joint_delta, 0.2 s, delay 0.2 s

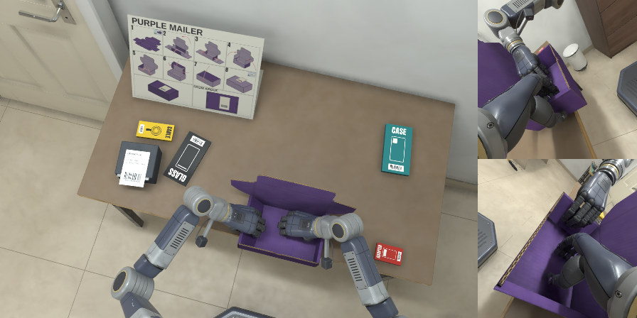R joints 29 52 -67 75 78 -77 -57, 492 -43 797, 0 0 -100, -1 100 0, 47, tips 15 15 124, 21 78 125, 4 77 125, -13 78 122, -27 80 110. L joints 44 44 -63 84 81 -85 -64, 463 103 819, 0 -14 -99, -1 99 -14, 34, tips 15 -23 124, 21 -71 125, 4 -73 124, -13 -73 121, -28 -72 109. Torso joints 520. Base. Camera 212 51 2279, 30 9 -95, 26 -97 -1

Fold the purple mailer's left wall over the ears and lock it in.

R503491500492503505486499t498501500i500500500m500500500r500500500l499500500 L498500501498501502499480t500486497i500508499m501503500r500500500l500502500
